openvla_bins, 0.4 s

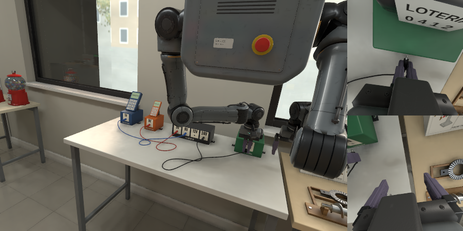R 487 165 819, 1 88 48, 91 19 -37, 94. L 372 175 977, -4 93 38, 91 19 -37, 11. Base. Camera 1284, 7 -95 -30

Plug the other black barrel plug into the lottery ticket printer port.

128 128 128 128 128 128 255 130 128 130 128 130 129 0 128 128 128
